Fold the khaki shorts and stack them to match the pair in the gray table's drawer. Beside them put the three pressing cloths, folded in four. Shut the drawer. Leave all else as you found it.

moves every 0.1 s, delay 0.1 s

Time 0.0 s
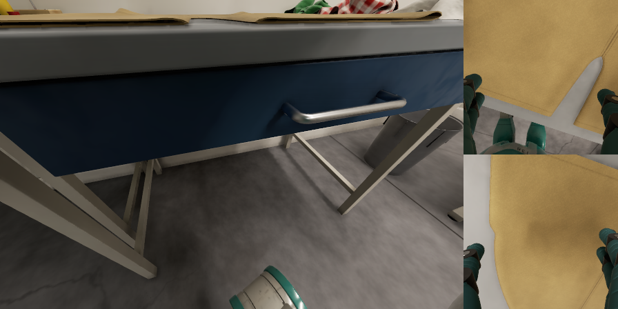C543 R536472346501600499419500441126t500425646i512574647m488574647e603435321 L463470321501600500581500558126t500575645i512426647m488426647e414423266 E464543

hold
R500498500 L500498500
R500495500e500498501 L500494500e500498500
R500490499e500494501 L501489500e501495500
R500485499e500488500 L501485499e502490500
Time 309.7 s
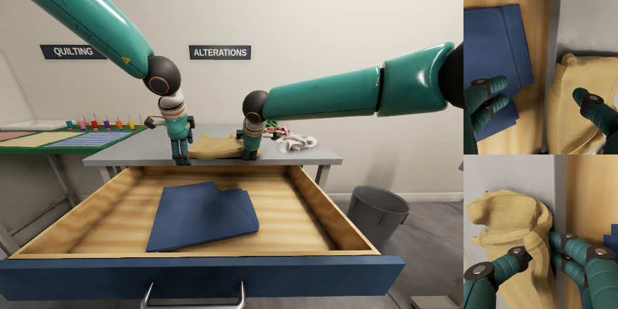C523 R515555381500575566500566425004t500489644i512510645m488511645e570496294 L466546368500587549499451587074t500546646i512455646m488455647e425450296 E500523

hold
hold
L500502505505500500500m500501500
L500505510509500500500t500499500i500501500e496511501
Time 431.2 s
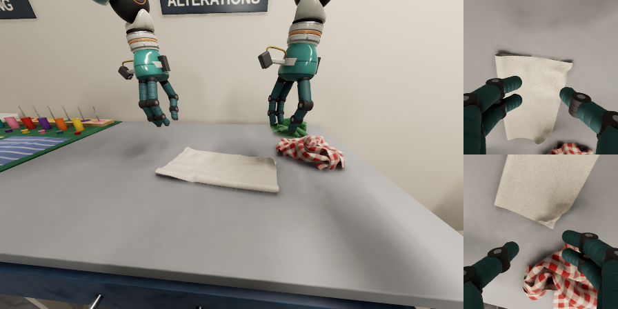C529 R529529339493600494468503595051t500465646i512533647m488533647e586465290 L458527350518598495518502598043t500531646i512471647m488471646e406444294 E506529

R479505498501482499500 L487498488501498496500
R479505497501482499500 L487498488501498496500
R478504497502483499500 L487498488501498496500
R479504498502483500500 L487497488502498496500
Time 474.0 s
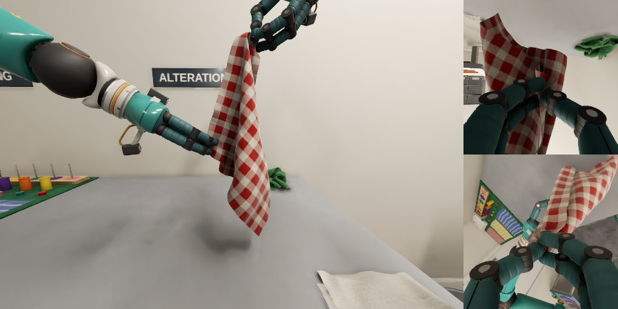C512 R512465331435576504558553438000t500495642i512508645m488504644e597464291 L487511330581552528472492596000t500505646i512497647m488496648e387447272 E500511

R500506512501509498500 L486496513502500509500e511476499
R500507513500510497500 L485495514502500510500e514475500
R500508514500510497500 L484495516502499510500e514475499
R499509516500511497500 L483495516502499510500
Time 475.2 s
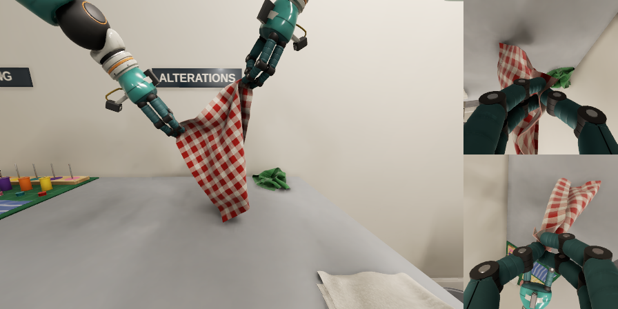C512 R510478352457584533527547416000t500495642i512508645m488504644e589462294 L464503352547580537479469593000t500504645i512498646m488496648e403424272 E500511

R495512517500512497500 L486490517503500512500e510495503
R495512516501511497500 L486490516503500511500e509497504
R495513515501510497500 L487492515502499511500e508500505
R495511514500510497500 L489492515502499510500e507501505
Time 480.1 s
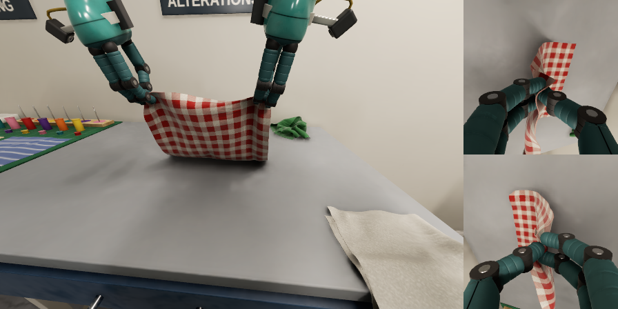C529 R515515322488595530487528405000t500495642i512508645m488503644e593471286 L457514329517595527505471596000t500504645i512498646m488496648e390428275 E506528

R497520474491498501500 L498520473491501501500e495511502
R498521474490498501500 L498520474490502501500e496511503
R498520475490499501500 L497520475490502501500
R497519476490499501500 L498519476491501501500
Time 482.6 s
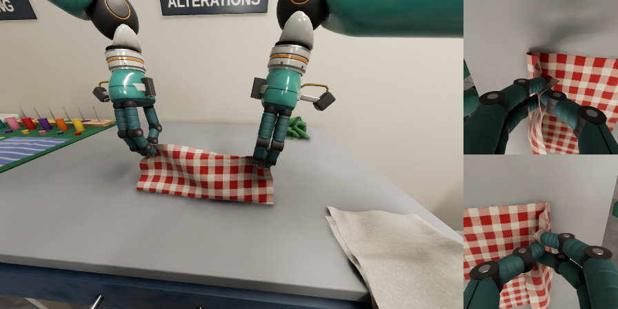C529 R515539316482597482486479403000t500495642i512508645m488503644e588485287 L457538327510597477520521596000t500504645i512498646m488496648e406445295 E506528

R503506522497502500500 L503506528498503501500
R503507520498502500500 L503508525498503501500
R503509519499502500500 L503510523499502501500
R502511518499502499500 L502511522499502502500
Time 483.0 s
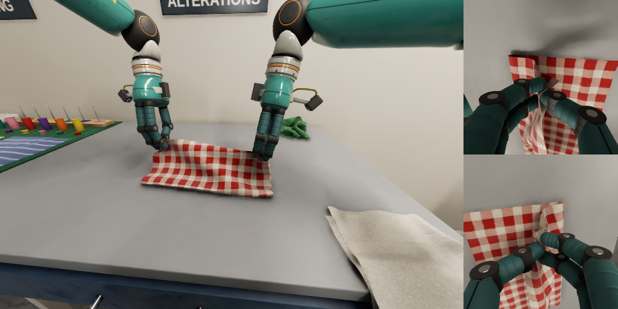C529 R517542325481596478484475405000t500495642i512508645m488503644e582486288 L459541339508596472524525594000t500504645i512498646m488496648e416453300 E506528

R502512518499502499500 L502512521499502502500
R502513517499502499500 L502512521500502501500
R502513515499502499500 L502512520500502501500
R501513514 L502512518500502502500
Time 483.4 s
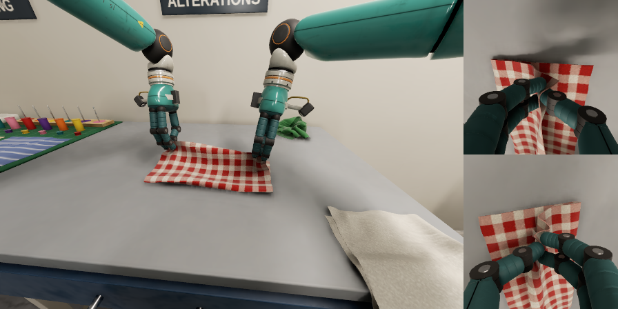C529 R518547333482595476480473406000t500495642i512508645m488503644e575487290 L460546348506595471526527593000t500504645i512498646m488496648e426462304 E506528

R501512512500501499500 L502512515
R501507507 L501508509
hold
R500500500
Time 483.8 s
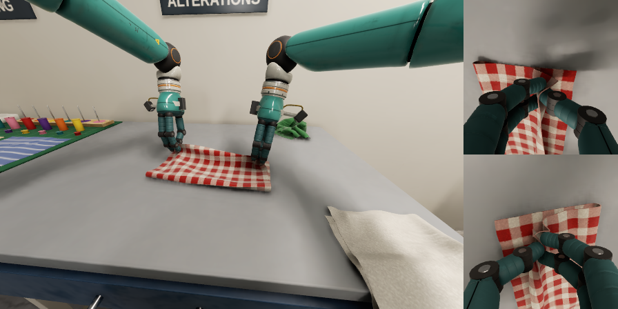C529 R518551337482595476479473406000t500495642i512508645m488503644e571487290 L460550353504595470527528592000t500504645i512498646m488496648e432468305 E506528

hold
hold
hold
R501502501 L501502503
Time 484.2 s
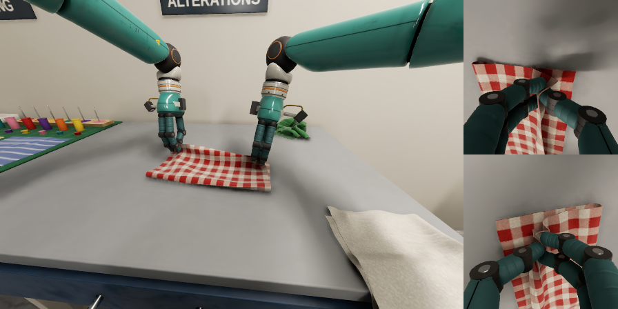C529 R518551337482596476479473406000t500495642i512508645m488503644e571487290 L460550353504596471527527592000t500504645i512498646m488496648e432468305 E506528

R502504502500500499500 L502504506501500501500
R503505503499499498500 L502505507502500502500
R503505503499499498500 L501505508
R503505503 L501505507502499501500
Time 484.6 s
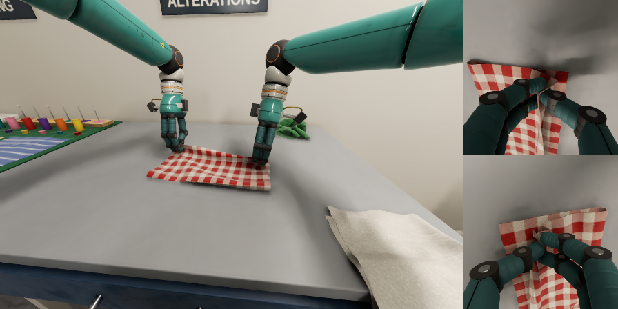C529 R519553338485596475479472406000t500495642i512508645m488503644e569488291 L461552356502596472526526593000t500504645i512498646m488496648e437471305 E506528

R503505503500500498500t500519489 L502504507502499501500t500474483i500520489m500523487
R503503503t500513493i500488495m500493496 L501502506t500482489i500513493m500516491
R502501502t500499500i500499500m500503501 L500501504501500501500t500493496i500504498m500506496
R502500503502500499500t500487503i500509502m500514503 L500500504503500500500t500511500i500488500m500490499
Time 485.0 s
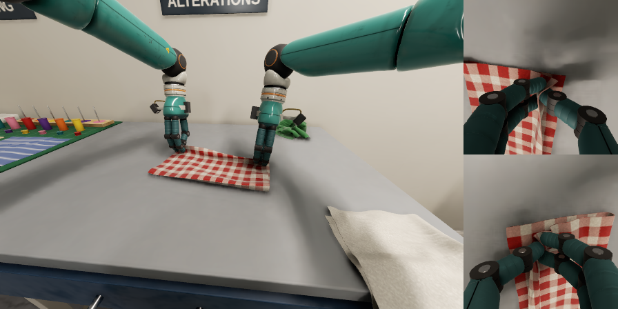C529 R520554339486596475479473406000t500495643i512508645m488504644e567488291 L462553358502597474525524594000t500505645i512498646m488496648e440474305 E506528

R502499506505500499500t500489503i500507502m500511503 L501499506506500499500t500504500i500494500m500497499
R502499510506500499500t500484503i500512502m500515502 L501499507507500498500t500512500i500486500m500489499
R503499513506500499500t500492501i500507501m500508501 L502499507507500498500t500511500i500488500m500489500
R503499514506500498500t500496500i500504500m500504500 L503499508508500498500i500491500m500491500
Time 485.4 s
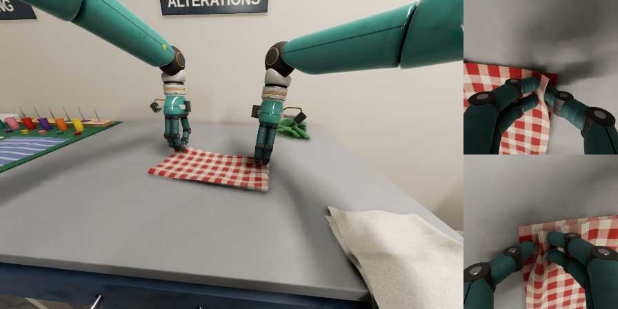C529 R521554343488598483479481404022t500480646i512518647m488519647e568487291 L462553361503599484525515596013t500516645i512485646m488486646e435469305 E506528

R503496514507500498500t500499500i500502500m500501500 L503496510508500498500t500503500i500497500m500497500
R502488512506500499500 L502488509507500498500t500502500i500498500m500497500
R502481508505500499500i500501500 L502481506505500498500
R501485503 L501485503503500499500
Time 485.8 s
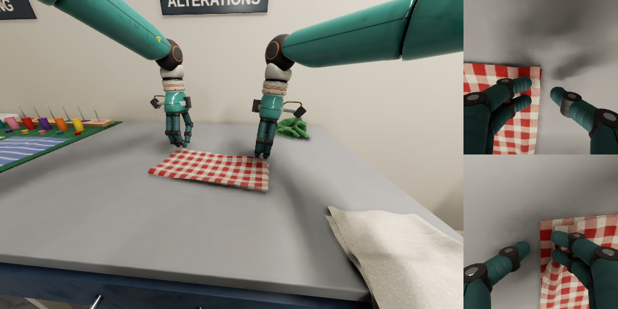C529 R522549349490599492478490403023t500479646i512520647m488519647e569484292 L463548365506600494525504597023t500520645i512481646m488481646e431464305 E506528

hold
hold
hold
R498489495501506499500t500496500i500504500m500504500e508492500 L494488493500500497500t500505500i500495500m500495500
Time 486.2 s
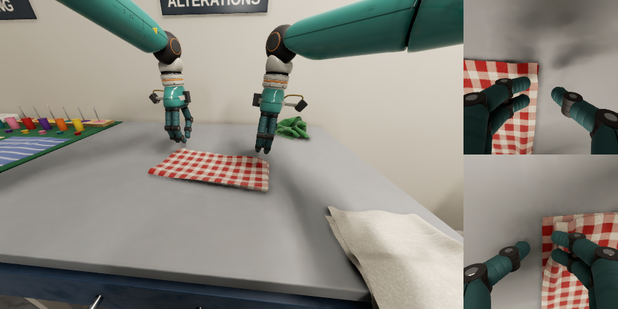C529 R522548348490599492477490403024t500479646i512520647m488520647e570483292 L463547365507600495526503597024t500521645i512480646m488480646e430462305 E506528

R496478490501512498500t500488500i500512500m500512500e515488500 L489476486500499495500t500508500i500492500m500492500
R494473488502514498500t500488500i500513500m500513500e515487500 L486470483500499494500e466470489
R494476487501514499500 L487474482499499494500
R495474488501514499500 L487471483500499494500
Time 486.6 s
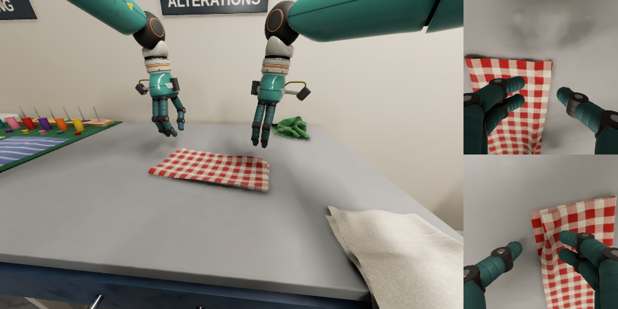C529 R520538344492600497460494409047t500468646i512532647m488531647e576478292 L458536359514599496524501597039t500528645i512473646m488473646e416451300 E506528

R495477489501513498500 L488475484500499495500
R496485493501508499500 L493484490
L498495497499500499500
R501501500 L500501500
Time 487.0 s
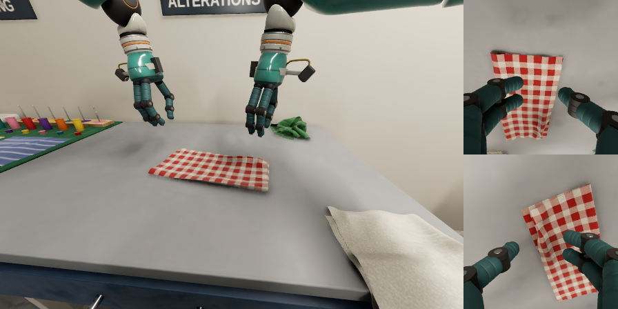C529 R519531341493600499449496414050t500466646i512533647m488533647e578475292 L455528355519598496524499597040t500529645i512473646m488472646e408446296 E506528

R501501501499500500500
R500500500
hold
R498500500500501500500t500498500m500501500 L500500499t500502500i500498500m500498500
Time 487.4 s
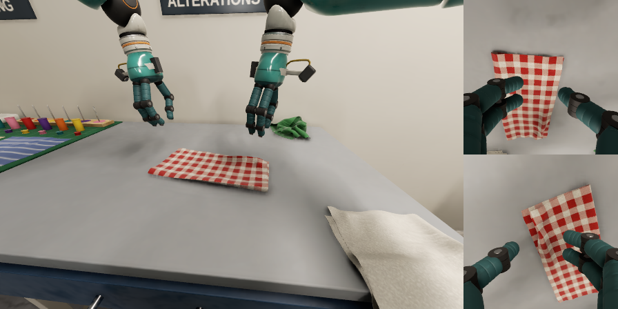C529 R519531341493600498448495415050t500466646i512533647m488533647e578475292 L455529354519598495524500597040t500529645i512472646m488472646e408446296 E506528

R493501499500508499500 L497499495500499499500
R488502497500515499500 L492498491501498497500t500502500
R485502496500518499500 L490497488501497497500
R484503496499519499500 L490497487501497497500
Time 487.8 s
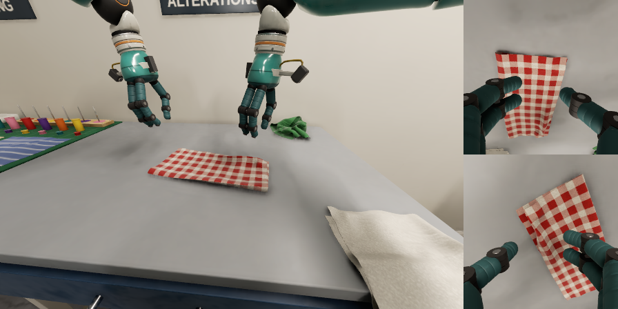C529 R514532340494600499431496428052t500465646i512533647m488534647e575476292 L452528350523597497520498598043t500531645i512471646m488470647e403445293 E506528

R485503497499519499500 L491498488501498497500
R485503497500518499500 L491498488501498497500
R485502497500518499500 L491498488500498497500
R484502496500518499500 L491497488500497496500
